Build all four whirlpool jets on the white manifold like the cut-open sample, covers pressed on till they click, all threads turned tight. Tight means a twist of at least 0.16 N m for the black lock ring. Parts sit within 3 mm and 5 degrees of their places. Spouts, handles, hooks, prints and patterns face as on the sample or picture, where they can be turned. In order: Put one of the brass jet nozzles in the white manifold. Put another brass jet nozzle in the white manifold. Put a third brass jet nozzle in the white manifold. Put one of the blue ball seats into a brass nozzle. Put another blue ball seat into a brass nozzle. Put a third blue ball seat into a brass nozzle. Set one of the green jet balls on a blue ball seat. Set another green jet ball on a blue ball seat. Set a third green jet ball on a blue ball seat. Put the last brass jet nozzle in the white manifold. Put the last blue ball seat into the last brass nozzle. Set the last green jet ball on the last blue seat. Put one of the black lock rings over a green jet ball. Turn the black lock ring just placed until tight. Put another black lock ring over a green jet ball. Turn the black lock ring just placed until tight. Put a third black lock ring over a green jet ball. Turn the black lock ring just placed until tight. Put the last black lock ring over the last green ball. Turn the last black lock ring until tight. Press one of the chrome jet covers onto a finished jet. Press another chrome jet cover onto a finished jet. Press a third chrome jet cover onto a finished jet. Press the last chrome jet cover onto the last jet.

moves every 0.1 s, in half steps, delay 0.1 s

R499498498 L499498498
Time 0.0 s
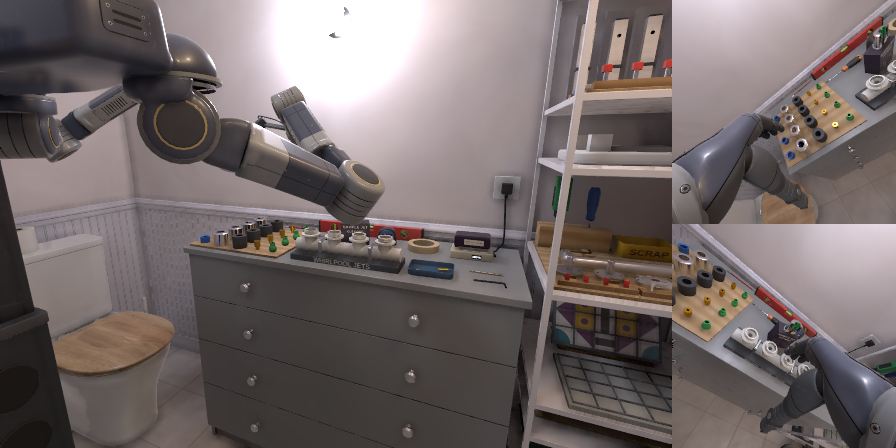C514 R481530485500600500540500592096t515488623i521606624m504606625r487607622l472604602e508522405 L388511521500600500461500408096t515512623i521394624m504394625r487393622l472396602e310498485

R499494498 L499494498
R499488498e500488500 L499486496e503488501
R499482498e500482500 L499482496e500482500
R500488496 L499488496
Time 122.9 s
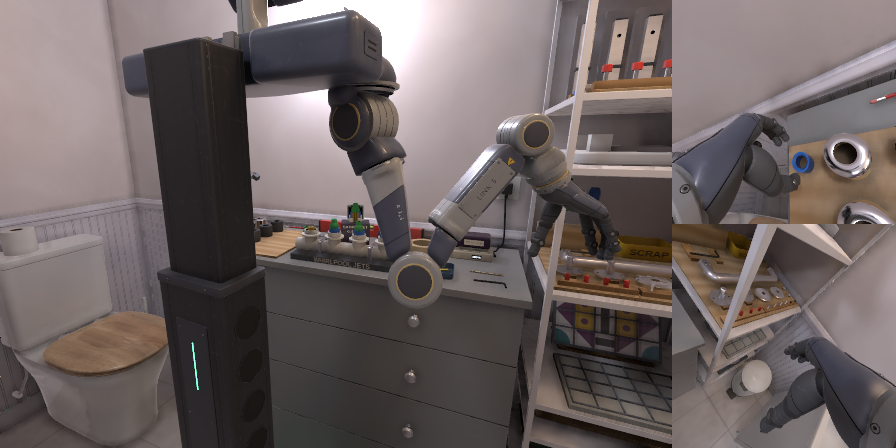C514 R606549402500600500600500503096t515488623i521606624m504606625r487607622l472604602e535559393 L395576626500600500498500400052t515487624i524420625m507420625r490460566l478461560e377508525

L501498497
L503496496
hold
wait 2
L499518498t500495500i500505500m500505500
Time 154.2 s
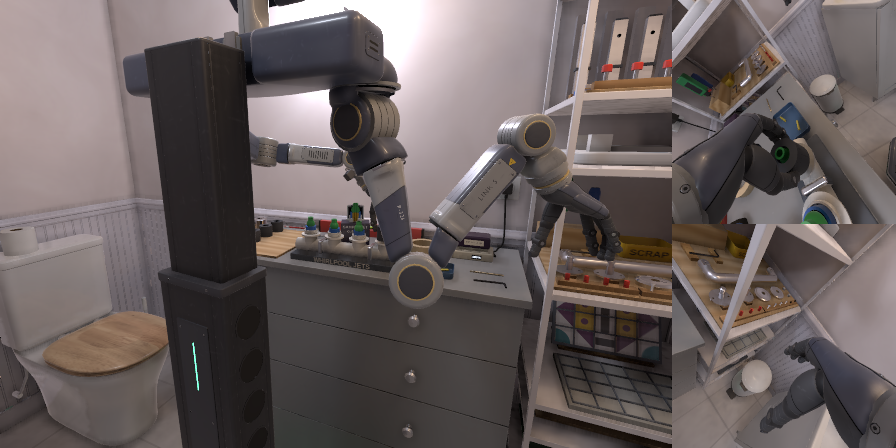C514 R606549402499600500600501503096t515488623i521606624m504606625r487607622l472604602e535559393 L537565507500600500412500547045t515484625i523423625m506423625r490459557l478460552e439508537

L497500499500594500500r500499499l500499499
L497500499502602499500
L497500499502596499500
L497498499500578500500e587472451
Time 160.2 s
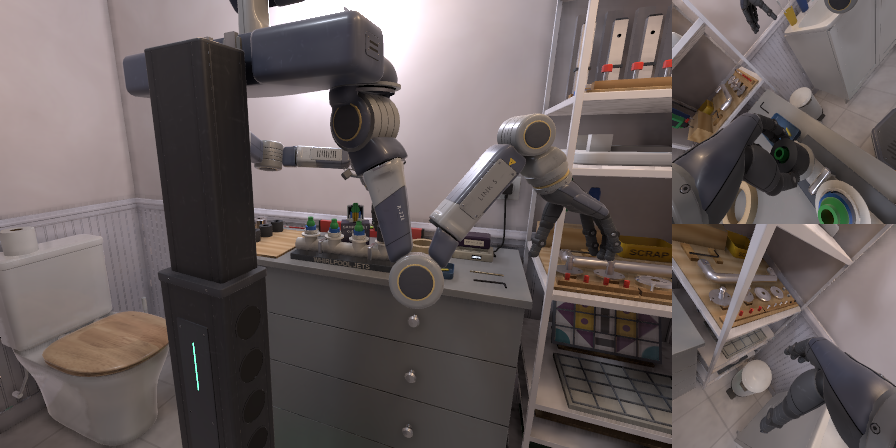C514 R606549402500600500600500503096t515488623i521606624m504606625r487607622l472604602e535559393 L537565507500600500438500579045t515483624i524423625m506423625r490459557l478459552e450511532

L497500499502596499500
L496500500500578500500r500499499e586472452
L496498500500554500500
hold
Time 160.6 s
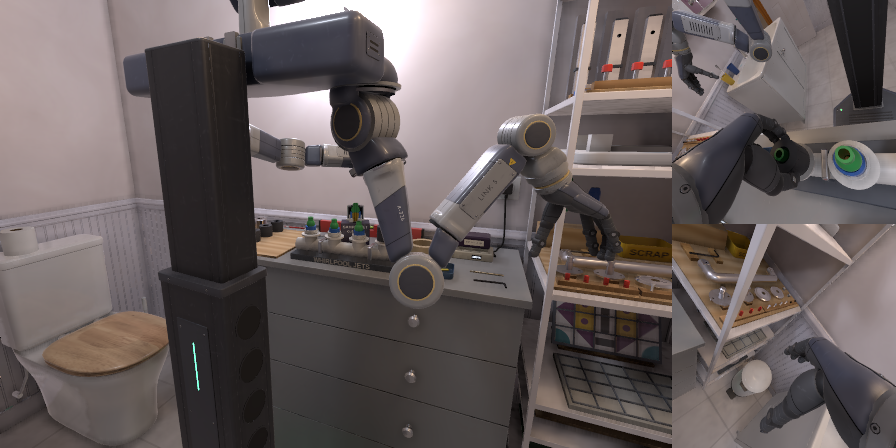C514 R607549402499600500600501503096t515488623i521606624m504606625r487607622l472604602e535559393 L537565507500600499499501600045t515484624i524423625m506424625r490458556l478458551e467507523

L496498500502506499500
hold
hold
L497500499500496500500t500492499i500505499m500504499
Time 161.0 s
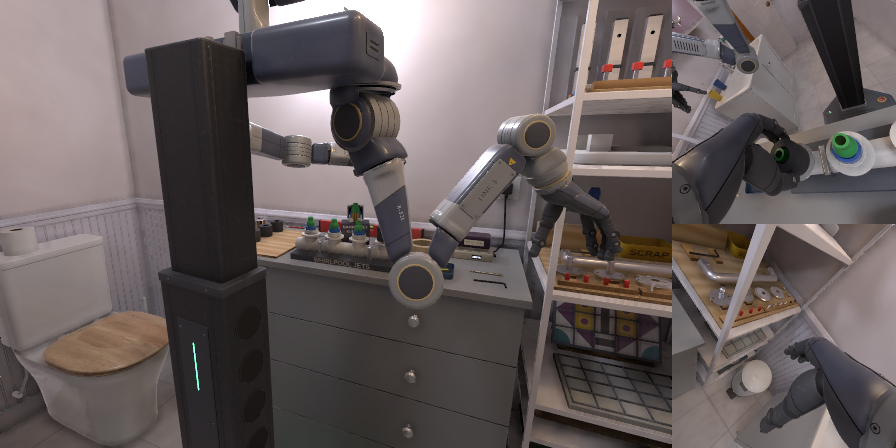C514 R606549402500600500600500503096t515488623i521606624m504606625r487607622l472604602e535559393 L537565507500600500505500600045t515484624i524423625m506424625r490458556l478458551e468507522

L497500499500494500500t500499500i500501500m500501500
Lt500501500i500498500m500499500
L496498500500498500500t500502500i500497500m500497500
L496498500500494500500t501503500i500496500m500496500
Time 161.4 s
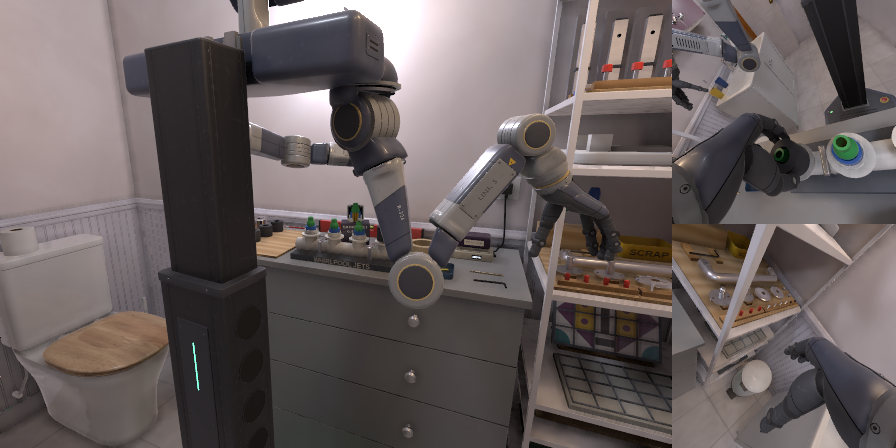C514 R606549402500600500600500503096t515488623i521606624m504606625r487607622l472604602e535559393 L537565507500600500503500600048t515485624i524422625m506423626r490458556l478458551e467507523

L497500499500484500500t501505500i500495500m500494500r500501502l500501501
L497500499500464500500t500504500i500497500m500496500r500501504l501502503
L497498499500440500500t500502500l501502505
L496498500502416499500r500501506l500500504e415516545
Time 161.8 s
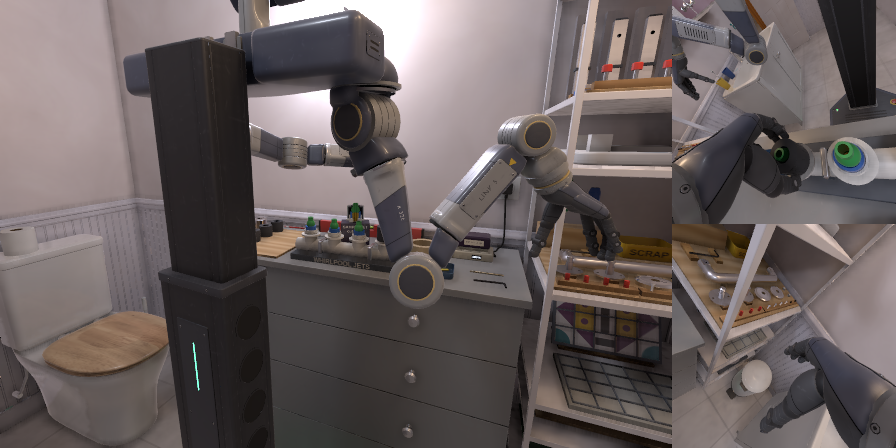C514 R607549402499600500600501503096t515488623i521606624m504606625r487607622l472604602e535559393 L537565507500600500488500599058t515490624i524417625m506417625r490459558l478459552e462509526

L496498500502402499500l500500502
L496498497499406498500r500500504l500500502e421500534
L498498496499416498500r500500502
L498498496499422498500r500500502l500500502
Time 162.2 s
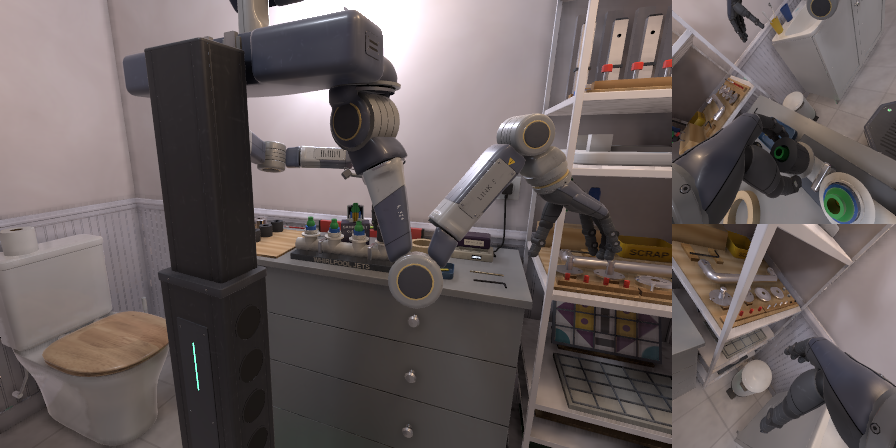C514 R606549402500600500600500503096t515488623i521606624m504606625r487607622l472604602e535559393 L537566507500600501423499564058t515490624i524417625m506417625r490460564l478460557e441510536

L497498499497426499500e474482511
L497498499498430501500l500500501
L497498499500430500500
L496498497500428500500l501501501
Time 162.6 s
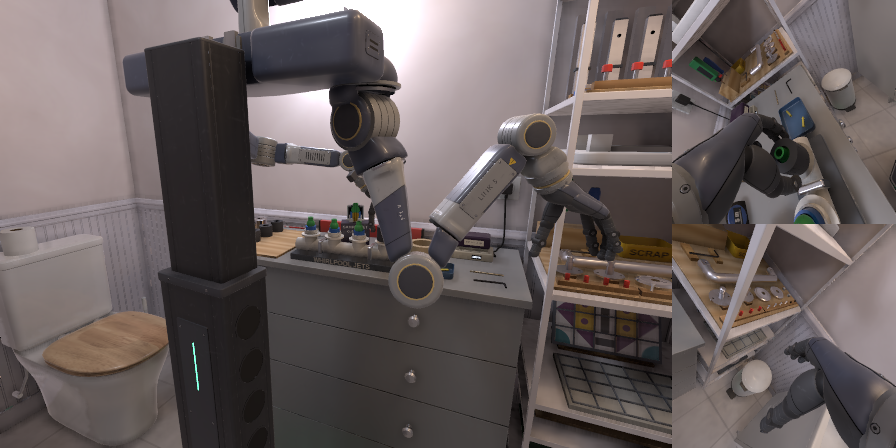C514 R606549402499600500600501503096t515488623i521606624m504606625r487607622l472604602e535558393 L537565507499600500402499520058t515490624i524417625m506417625r490460566l478460558e438506538

L497498499500426500500
L500498500500420500500
L500500500499406498500e561522474
L500500500500396500500
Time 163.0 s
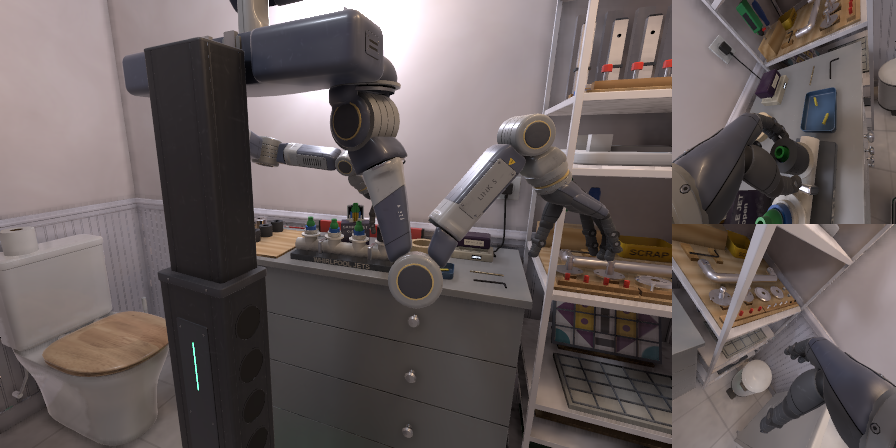C514 R606549402500600500600500503096t515488623i521606624m504606625r487607622l472604602e535559393 L537565507499600499410499456058t515490624i524417625m506417625r490460566l479461559e447509534

L500498500500392500500e589518450
L497498499503398501500
L495500498501418502500
L495502498501444502500e545504466
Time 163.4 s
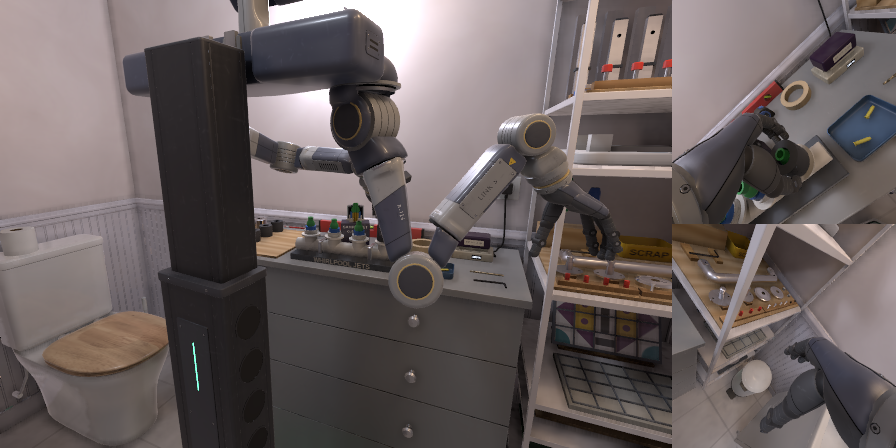C514 R607549402499600500600501503096t515488623i521606624m504606625r487607622l472604602e535558393 L537565507501600500459500409058t515490624i524417625m506417625r490460566l479461559e460512526

L496500500501472502500
L496498500
hold
hold
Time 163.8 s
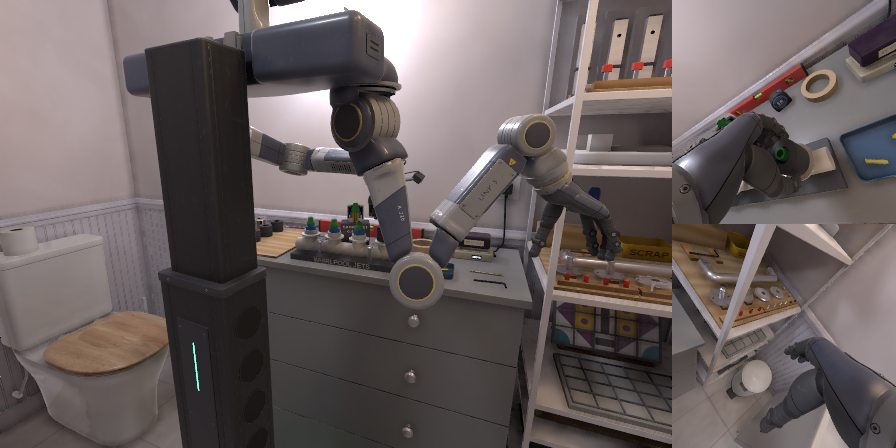C514 R606549402500600500600500503096t515488623i521606624m504606625r487607622l472604602e535559393 L537565507500600500485500401058t515490624i524417625m506417625r490460566l479461559e466513522

L497500499500504500500t500495500i500505500m500505500
L497500499500506500500
Lt500495500i500505500m500505500
L497498499500502500500t500496500i500505500m500505500
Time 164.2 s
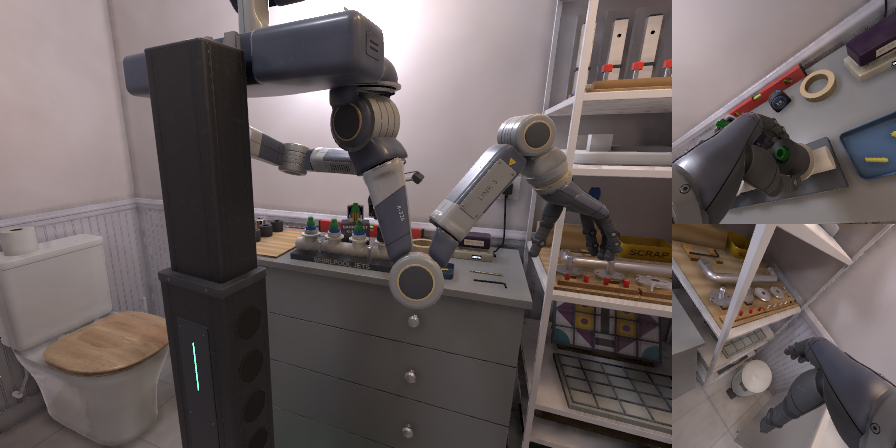C514 R606549402499600500600501503096t515488623i521606624m504606625r487607622l472604602e535559393 L537565507500600500482500402051t515487624i524421625m506420626r490460566l479461559e466513522

L497498499500506500500t500496500i500505500m500505500
L497498499500516500500t500499500i500501500m500501500
L497498499500536500500t500494500i499502500m500502499r500500499l500500499
L497498499499560498500t500488498i499505499m500505498r500500497l500500497
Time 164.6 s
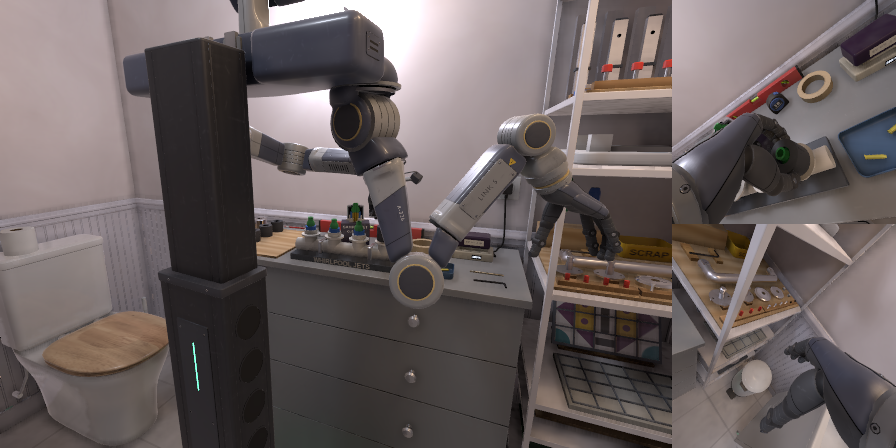C514 R606549402499600500600501503096t515488623i521606624m504606625r487607622l472604602e535559393 L537565507500600500476500403047t516486625i524423626m506423626r490460566l479461559e465513523

L497498499499584498500t500485498i499507499m500507498e431484549
L497498499500600500500r500500497l501500497
L497498499500606500500t500485498i499508499m500508498r500500497e418482542
L496498497499604498500l501499498e430464535
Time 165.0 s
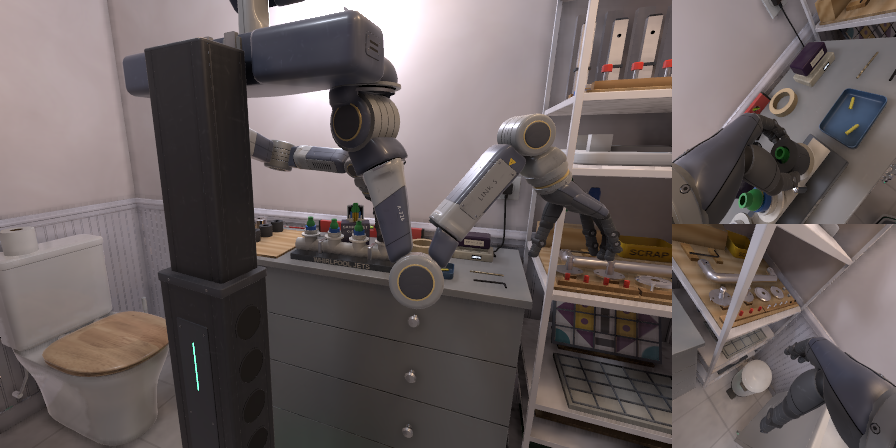C514 R606549402499600500600501503096t515488623i521606624m504606625r487607622l472604602e535559393 L537565507499600500419499442045t516484624i524423625m506424625r491460562l479461556e446509534

L496500497499590498500r499500497l500500498
L497498499500576500500e469476514
L496498500500570500500r500499497l500500498
L497500499499568498500
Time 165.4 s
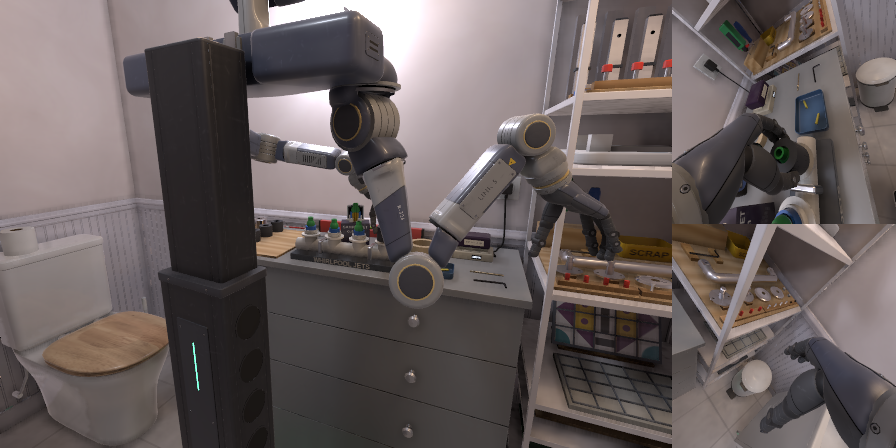C514 R606549402499600500600501503096t515488623i521606624m504606625r487607622l472604602e535558393 L537565507499600501400499504045t515483625i524423625m505423625r490460559l479461554e439503538

L497498499498566501500
L496498502498568501500r499499498l500499499
L497498499499574498500
L497498499501582497500
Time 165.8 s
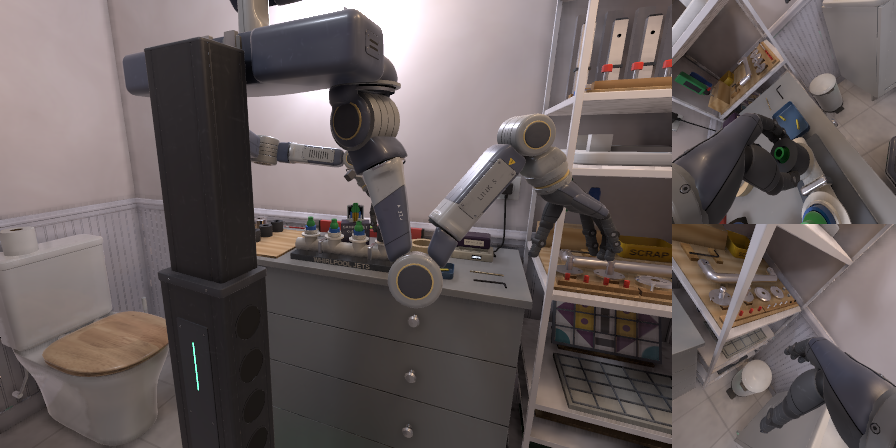C514 R606549402499600500600501503096t515488623i521606624m504606625r487607622l472604602e535558393 L537565507499600500415500553045t516483625i524423625m505424625r490459557l479460552e442509536

L496500500500588500500r500498499l500499499
L496500500500598500500
L497500499502598499500
L497500499502582499500
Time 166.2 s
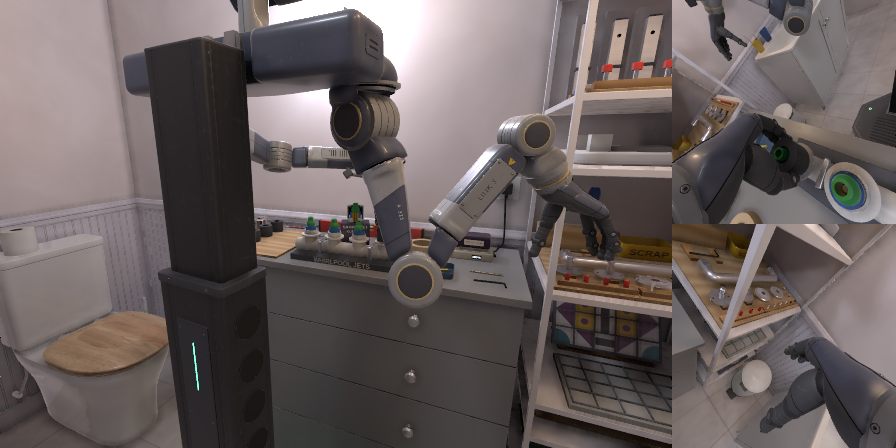C514 R606549402500600500600500503096t515488623i521606624m504606625r487607622l472604602e535558393 L537566507500600500469500595045t515483625i524423625m505423625r490457556l478459551e459510528

L496498500500560500500e569476458
L496498500500530500500
hold
hold
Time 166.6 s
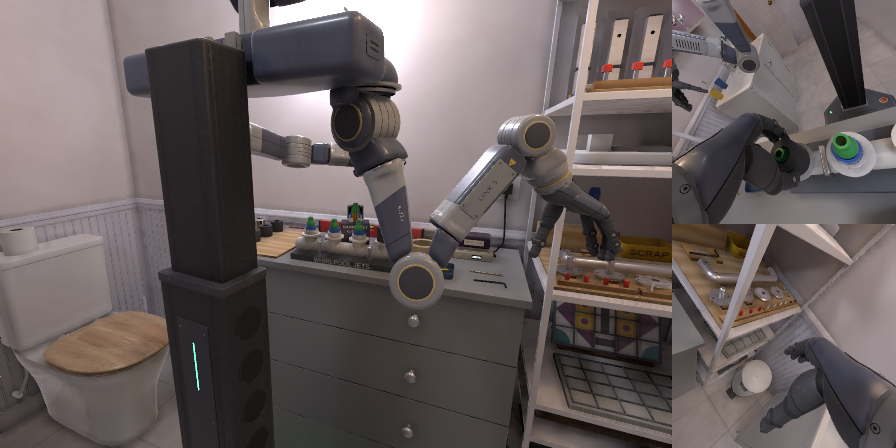C514 R607549402499600500600501503096t515488623i521606624m504606625r487607622l472604602e535559393 L537565507500600499505501600045t516484625i524423625m505424625r490457556l478459551e468507523

hold
L496498500500498500500t499491498i500506499m501505499
L496498500500496500500t500498500i500501500m500501500
Lt500501500i500499500m500499500
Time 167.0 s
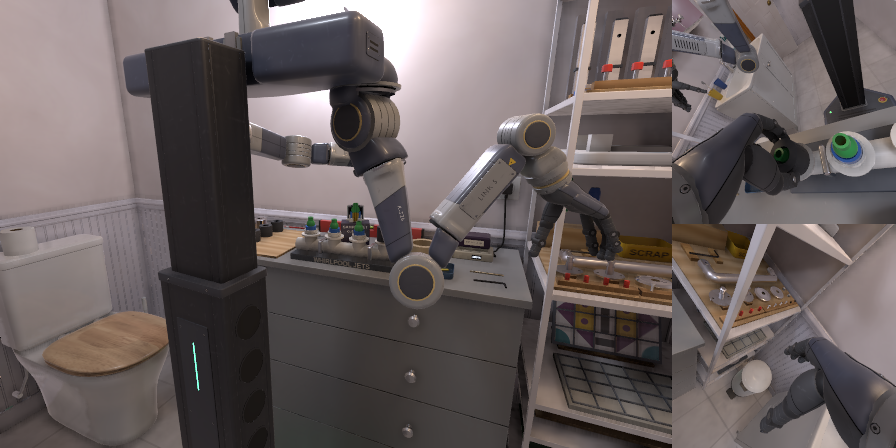C514 R606549402500600500600500503096t515488623i521606624m504606625r487607622l472604602e535559393 L537565507500600499504501600046t515484624i524424625m506423625r490457556l478459551e467507523

L496498500500498500500t501502500i500497500m500498500
L497500499500494500500t501503500i500496500m500497500
L497500499500484500500t501505500i500495500m500495500r500501501l500500501
L497498499502462499500t500504500r500502504l500501503
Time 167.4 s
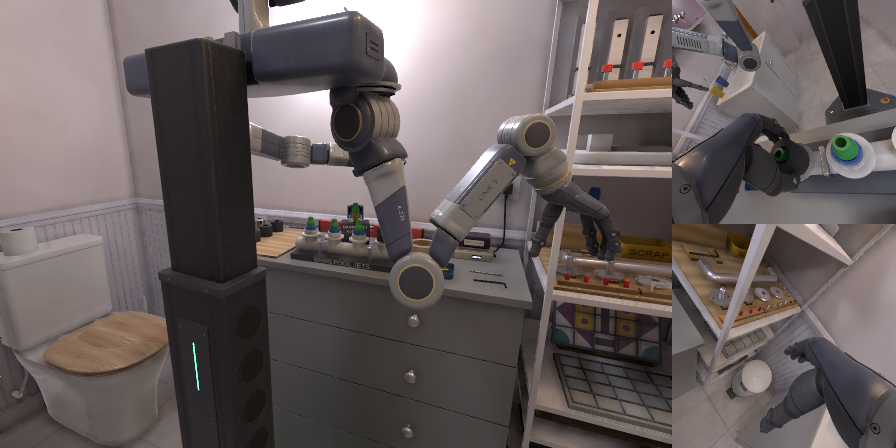C514 R606549402499600500600501503096t515488623i521606624m504606625r487607622l472604602e535559393 L537565507500600499501501600051t516486624i524420626m506421626r490457556l478459551e467507523

L497498499502440499500l501503504e437514539
L496498500500418500500m501499500r500501506l501502505
L496498500499404498500r500501505e409512542
L496498497499406498500r500501504l501500503
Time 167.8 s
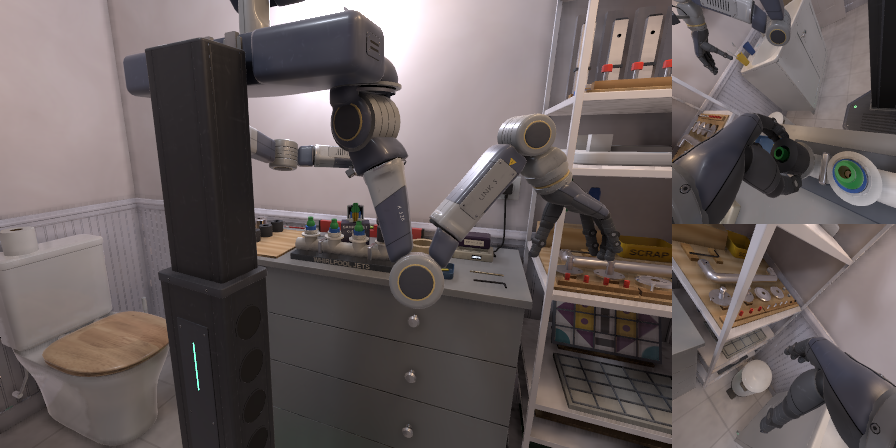C514 R606549402499600500600501503096t515488623i521606624m504606625r487607622l472604602e535559393 L537566507499600501458499591058t516490624i524417626m506417626r490459560l479461555e453511531

L496498497499414498500r500500502l500500502
L498498496500420500500r500500502l500500502e463472519
L498498496500426500500
L496498497497430499500e490478507
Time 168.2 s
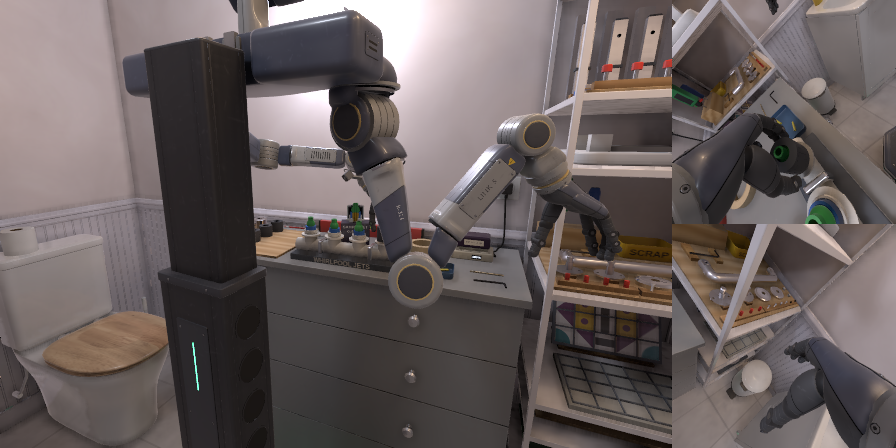C514 R606549402499600500600501503096t515488623i521606624m504606625r487607622l472604602e535559393 L537566507499600501411499545058t516490624i524417626m506417626r490460565l479461558e440508537

L497498499497430499500
L497500499500428500500
L499500498500426500500
L500498500500420500500
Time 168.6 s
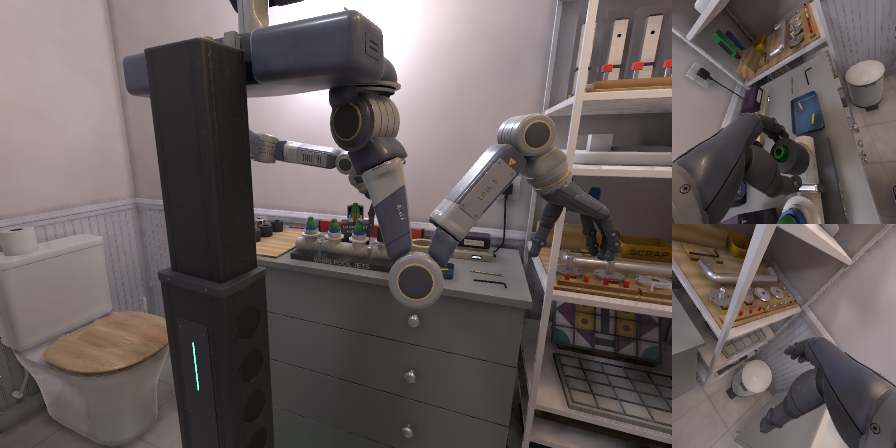C514 R606549402499600500600501503096t515488623i521606624m504606625r487607622l472604602e535559393 L537566507499600500401499486058t516490624i524417626m506417626r490460566l479461559e441506537

L500498500500408500500e559520475
L498498501500396500500
L498498501502392499500e589518450
L497500499502398499500
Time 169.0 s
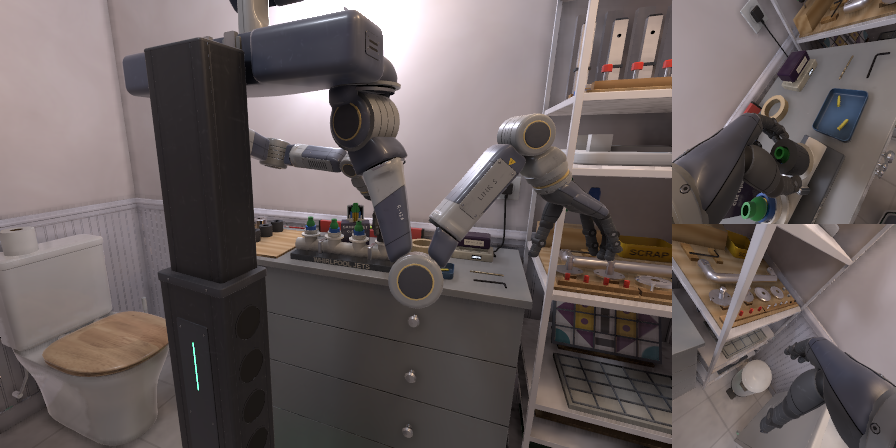C514 R606549402500600500600500503096t515488623i521606624m504606625r487607622l472604602e535559393 L537565507500600499428499431058t516490624i524417626m506417626r490460566l479461559e451509532

L496500497501418502500
L495500498499444503500e545504466
L496500500501472502500
hold
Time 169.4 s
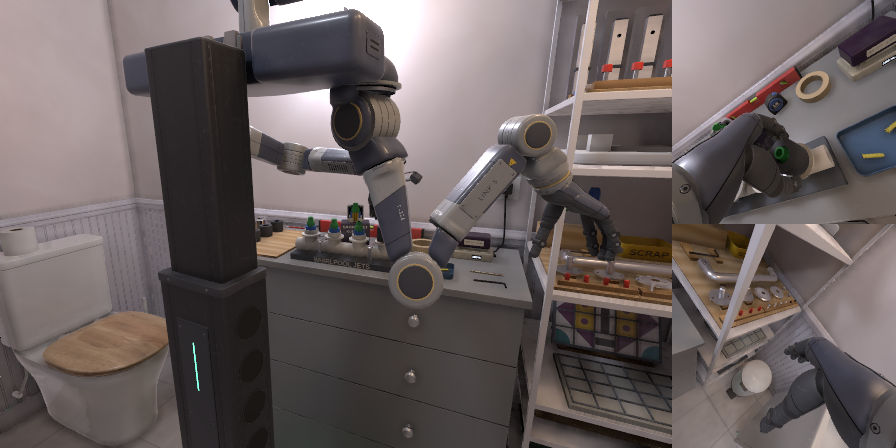C514 R607549402499600500600501503096t515488623i521606624m504606625r487607622l472604602e535559393 L537565507500600500481500402058t516490624i524417626m506417626r490460566l479461559e465512523

hold
hold
L497498499500504500500t499495500i500505500m500505500
L497498499500506500500
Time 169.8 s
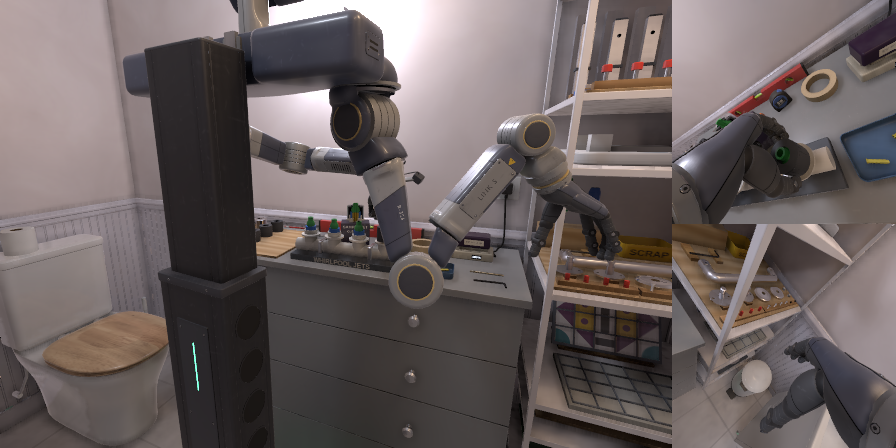C514 R606549402500600500600500503096t515488623i521606624m504606625r487607622l472604602e535559393 L537565507500600500485500401058t516490624i524417626m506417626r490460566l479461559e467512522

Lt500495500i500505500m500505500
L497500499499502498500t500496500i500505500m500505500
L497500499499506498500t500501500i500505500m500506500
L497498499500516500500t500499500i500501500m500501500
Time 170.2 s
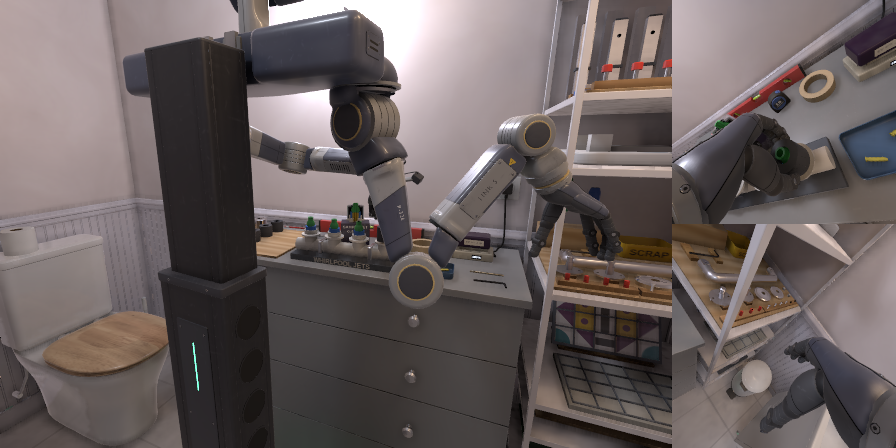C514 R606549402499600500600501503096t515488623i521606624m504606625r487607622l472604602e535559393 L537565507500600500482500402048t515486625i524423626m506423626r490460566l479461559e466512522

L496498497500536500500t500493499i499502499m500502499r500500499
L498498496500560500500t501486498i499505499m500504498r500500497l501499498
L497498499500584500500t501485498i499507499m500506498e432482548
L497498499500600500500i500508499m500507498r500500497l501499497
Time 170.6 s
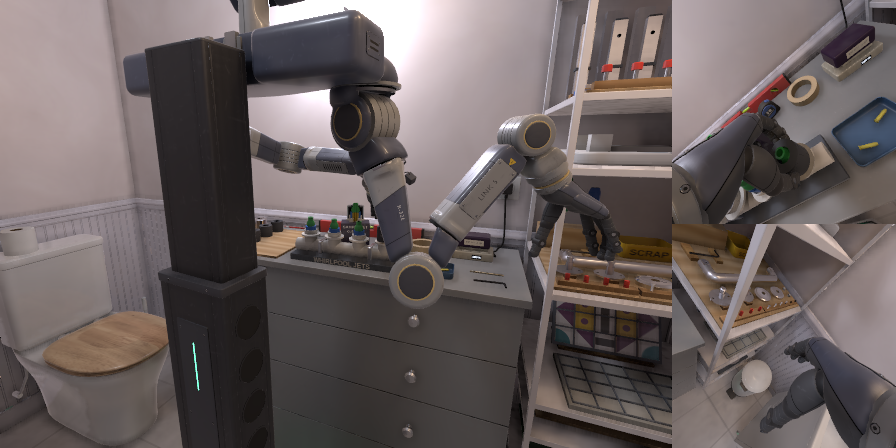C514 R606549402499600500600501503096t515488623i521606624m504606625r487607622l472604602e535559393 L537566507500600500448500415046t515484624i523423625m506424625r490460564l479461558e456510530

L497498499500606500500t501486498i500509499m500508498r500500497e416482543
L496500497499604498500t500486498l500500498e430464535
L496500497497590499500r500500497l500500498
L496498497498574501500e469476514
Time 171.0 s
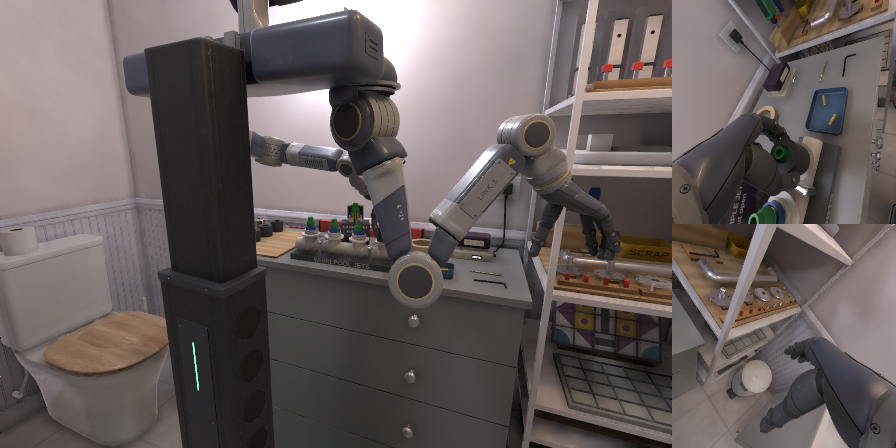C514 R606549402500600500600500503096t515488623i521606624m504606625r487607622l472604602e535559393 L537566507500600500405500468045t515484624i524423625m506424625r490460561l479460555e443505536

L496498497500568500500r500499497l500499498
L496498500500566500500
L496498500497566499500
L496498500500568500500r500499498l500499498
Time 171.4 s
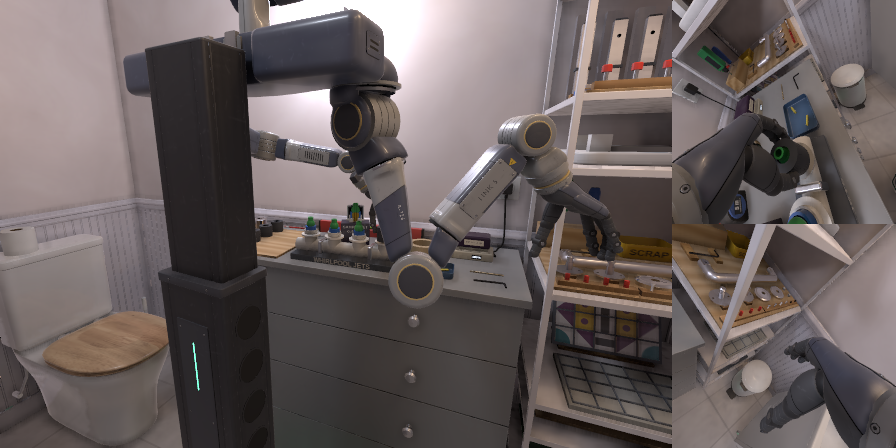C514 R607549402499600500600501503096t515488623i521606624m504606625r487607622l472604602e535558393 L537566507500600500404499528045t515484624i524423625m506424625r490459558l479459553e439505538

L497498499500572500500
L497498499500580500500e545548473
L496498500500588500500r499498499
L496500500500596500500
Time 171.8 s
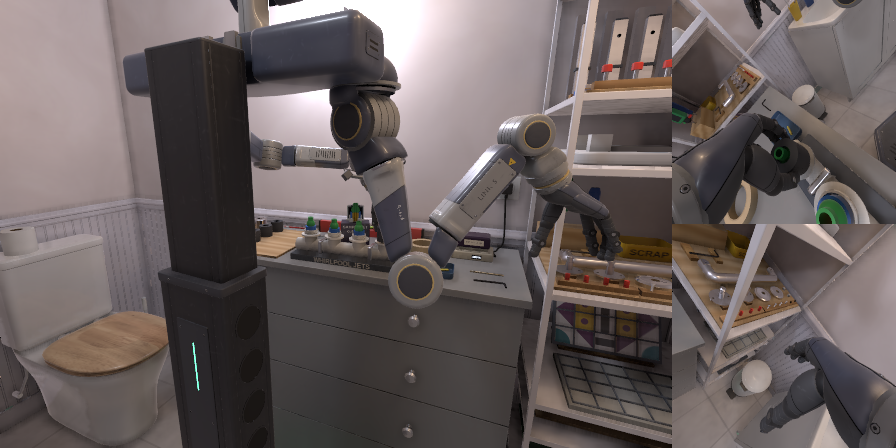C514 R606549402500600500600500503096t515488623i521606624m504606625r487607622l472604602e535559393 L537566507500600500435500576045t515484624i524423626m506424625r490458556l478458551e448513533

L496500500500600500500
L496500500500586500500
L496498500500562500500
L496498500502532499500
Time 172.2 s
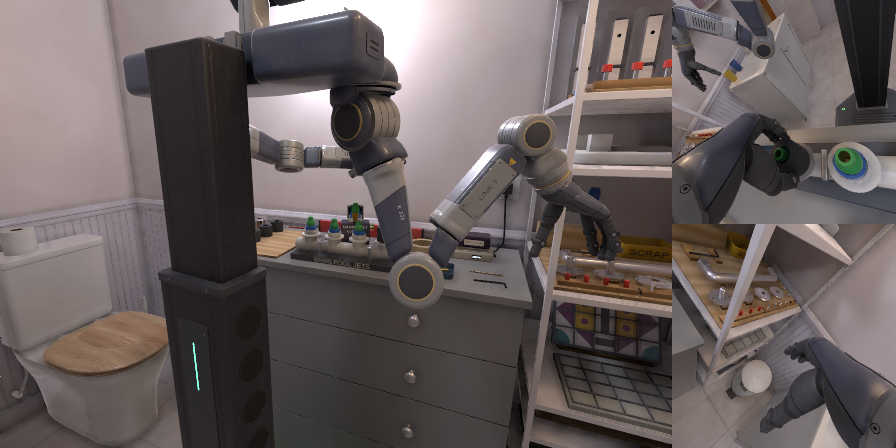C514 R607549402499600500600501503096t515488623i521606624m504606625r487607622l472604602e535559393 L537566507500600499496501600045t515484624i524423626m506424625r490457555l478458551e466509523

L496498500502510499500
hold
hold
L496498500500496500500t501490499i499506499m500505499
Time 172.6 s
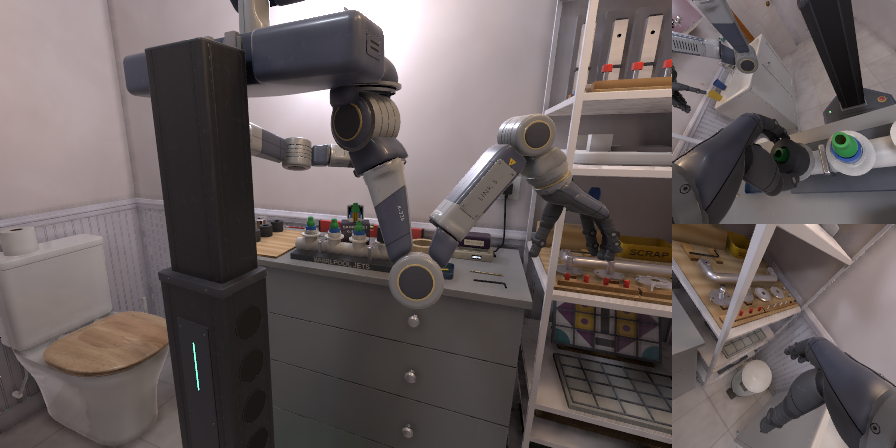C514 R606549402500600500600500503096t515488623i521606624m504606625r487607622l472604602e535559393 L537566507500600500505500600045t515484624i524424626m506424625r490457555l478458551e468509522

L496498500500494500500t500497500i500502500m500502500
Lt500501500i500499500m500499500
L496500500500498500500t501502500i500498500m500498500
L497500499500494500500t501503500i500497500m500497500
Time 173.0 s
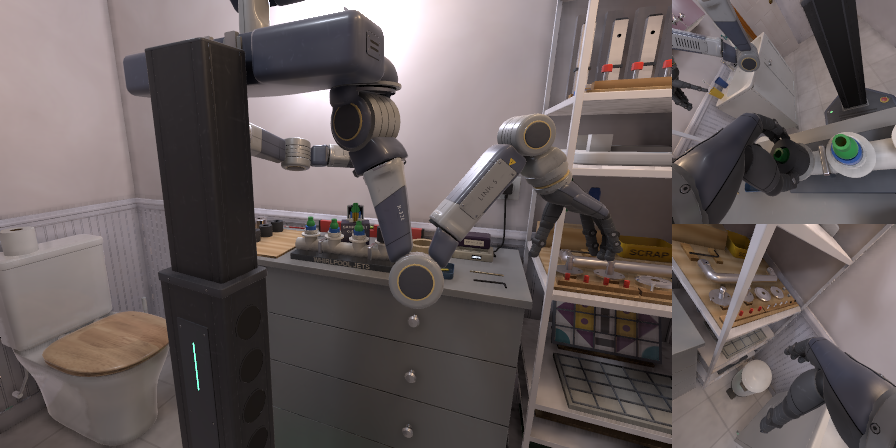C514 R606549402499600500600501503096t515488623i521606624m504606625r487607622l472604602e535559393 L537566507500600500503500600048t514485624i524422626m506422626r490457555l478458551e467509522

L497498499500484500500t501504500i500495500m500496500e486498512
L497498499500462500500i500495500m500495500r500501502l500501501
L496498500500440500500m500497500r500502506l501502505
L496500500500418500500r500502504l500501504e416522543
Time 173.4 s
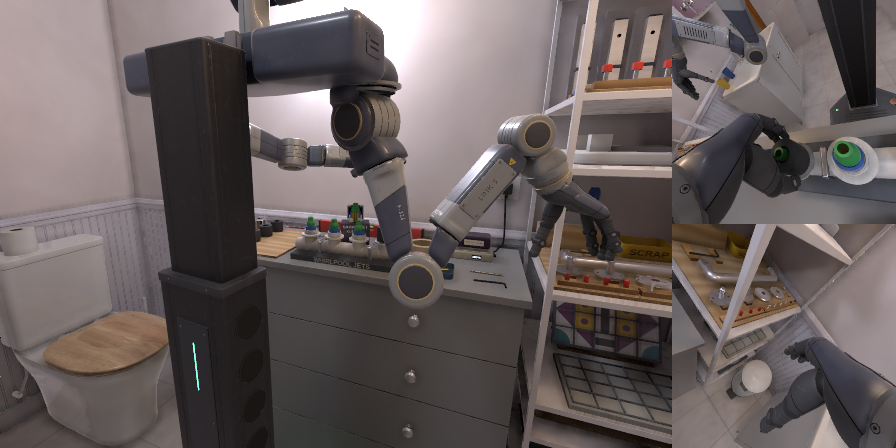C514 R607549402499600500600501503096t515488623i521606624m504606625r487607622l472604602e535558393 L537566507500600500488500599056t515489624i524418626m506418626r490457556l478458551e462510526

L497498499502402499500r500502506l501501506
L496498497499404498500r500501505
L496496497499412498500l501501503e438492525
L498498496500420500500i499500500r500500502
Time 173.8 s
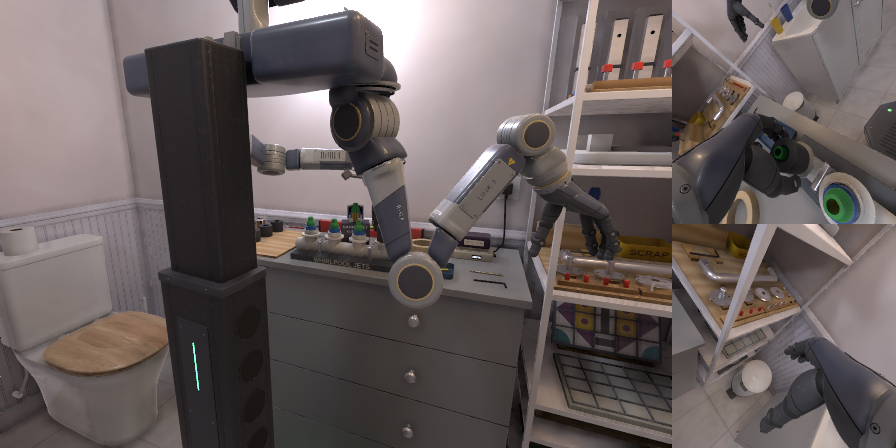C514 R606549402499600500600500503096t515488623i521606624m504606625r487607622l472604602e535559393 L537566507500600500428500569058t515490624i524416626m506417626r490460563l479461558e444514534

L498498496500424500500l500500501e474488511
L496500497497426499500r500500501
L497500499497428499500
L497498499500426500500
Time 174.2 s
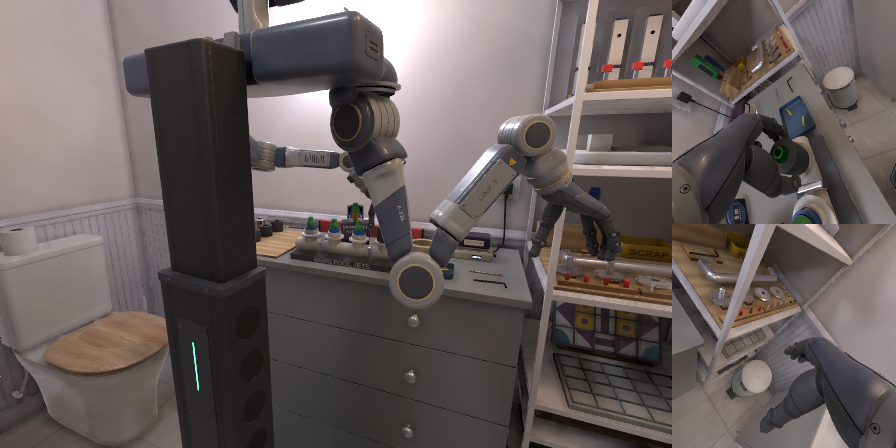C514 R607549402499600500600501503096t515488623i521606624m504606625r487607622l472604602e535559393 L537566507500600500402500517058t515490624i523416626m506417626r490460565l478461559e437511537

L499498498500424500500
L500498500500414500500e546514481
L500498500500400500500
L498498501502394499500e584516457
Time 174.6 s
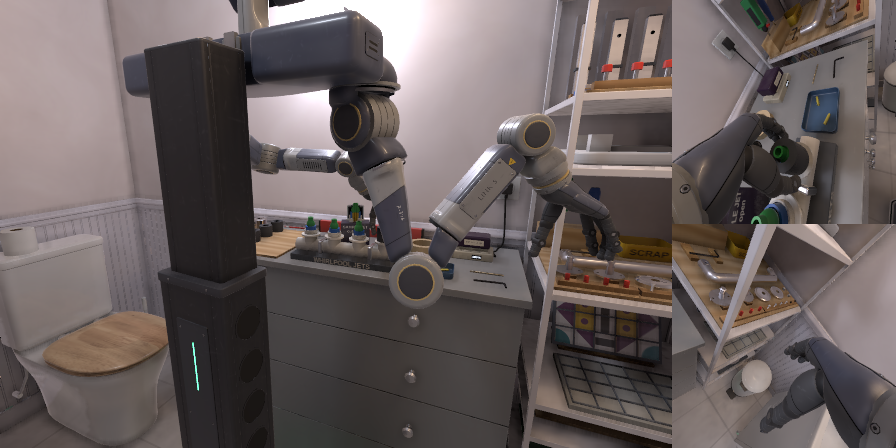C514 R606549402500600500600500503096t515488623i521606624m504606625r487607622l472604602e535558393 L537566507500600499413500450058t515490624i523416626m506417626r490460566l478461560e447514532

L498500501501392502500
L497500499501404502500e583510447
L495500498501424502500
L496498500501452502500
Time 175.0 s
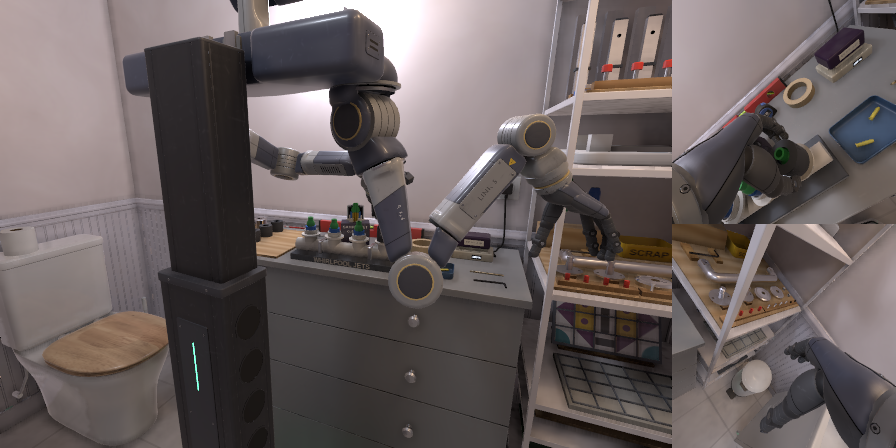C514 R607549402499600500600501503096t515488623i521606624m504606625r487607622l472604602e535559393 L537566507500600500470500405058t515490624i523416626m506417626r490460566l478461560e464517522

hold
L496500500500496500500
hold
Lt500499500m500501500
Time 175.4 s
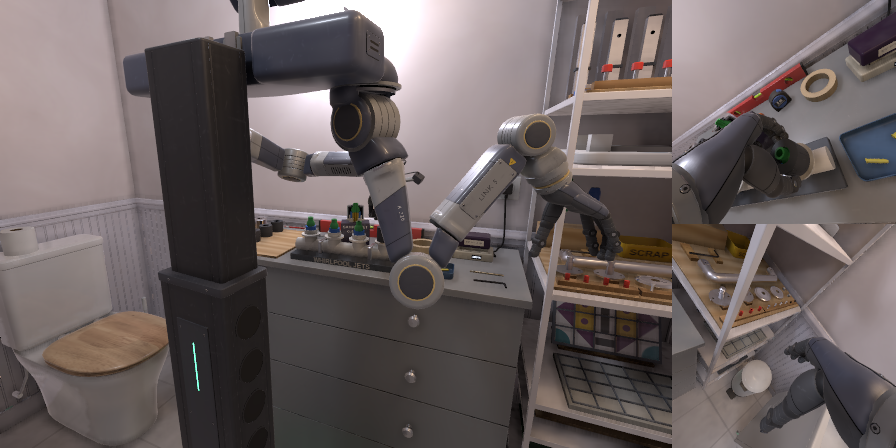C514 R606549402500600500600500503096t515488623i521606624m504606625r487607622l472604602e535559393 L537566507500600500485500401058t515490624i523416626m506417626r490460566l478461560e465517520

L499498498500502500500t500495500i500505500m500505500
L499498498500506500500
Lt500495500i500505500m500505500
Lt500496500i500505500m500505500
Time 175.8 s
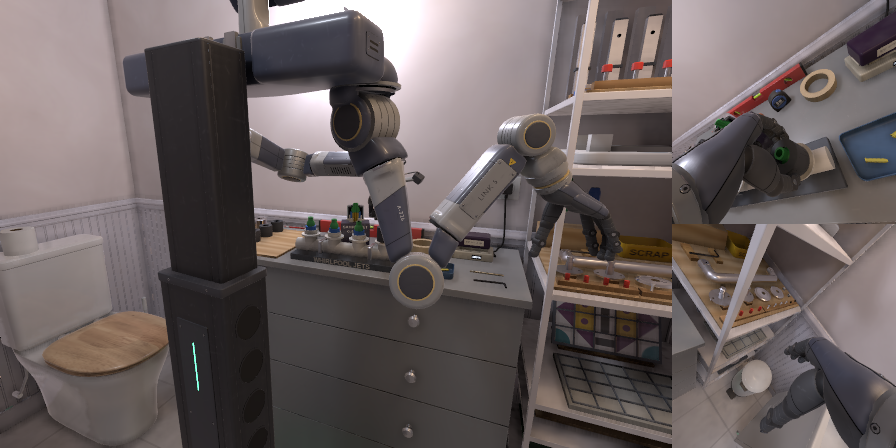C514 R606549402499600500600501503096t515488623i521606624m504606625r487607622l472604602e535559393 L537566507500600500482500402050t515486624i523421626m506421626r490460566l478461560e465517521

L496500500500504500500t500501500i500505500m500506500
L497500499500510500500t500499500i500501500m500501500
L496500497500528500500t500493499i500502499m500502498r500500499l500500499
L496498497500552500500t500486498i500504499m500504498r500500497l501500497e461490533
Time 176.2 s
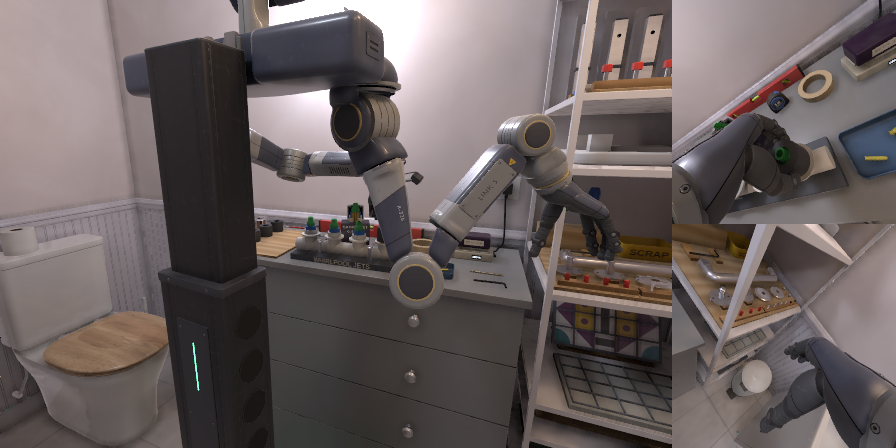C514 R606549402499600500600501503096t515488623i521606624m504606625r487607622l472604602e535559393 L537566507500600500476500403048t515486625i523423626m506423626r490460566l478461560e463517522

L497498499500574500500t500485498i500507499m500507498
L497498499499594498500r500500497l501499497e422484551
L497498499499604498500t500486498i499508499m500508498r500500497
L497498499500604500500l500500498e422480537
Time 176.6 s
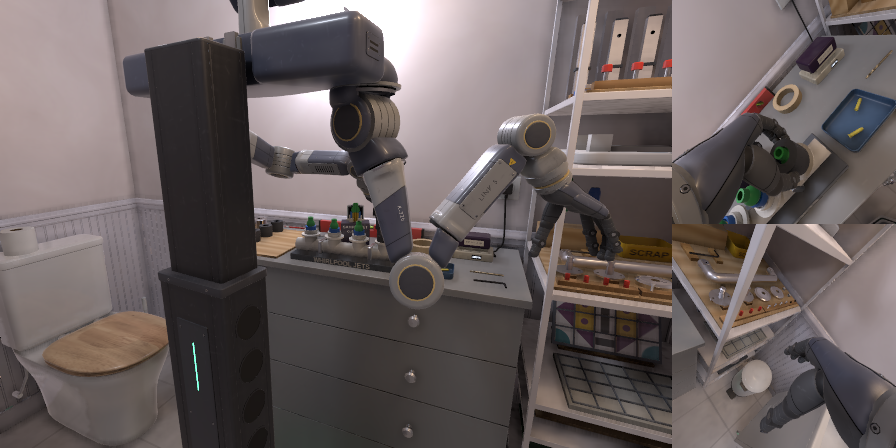C514 R606549402499600500600501503096t515488623i521606624m504606625r487607622l472604602e535559393 L537566507500600500424500435045t515484624i524423625m506423625r490460562l479460556e447514533

L497498499500596500500r500500497l500500498e446462530
L496498500499582498500
L496498500499572498500r500499497l500499498e477478512
L496498500500570500500
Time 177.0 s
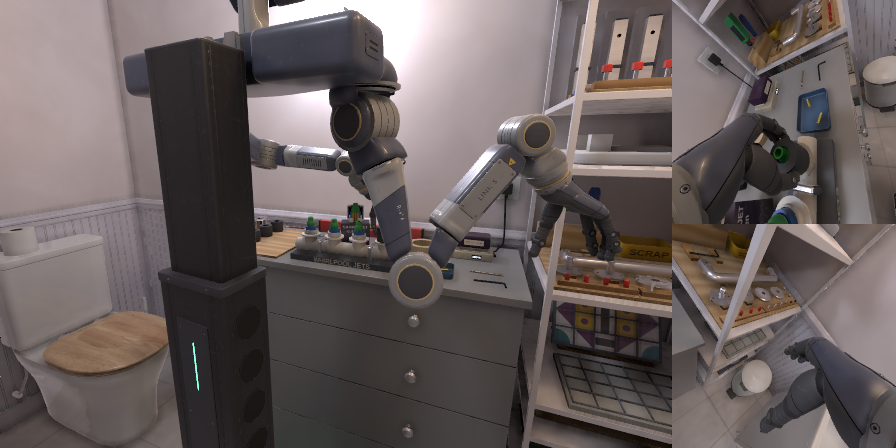C514 R607549402499600500600501503096t515488623i521606624m504606625r487607622l472604602e535558393 L537566507500600500400500498045t515483624i524423625m506423625r490460559l479460554e438508537

L496498500500570500500
L498498501498570501500r500499499l500499498
L497498499498574501500
L497498499498580501500
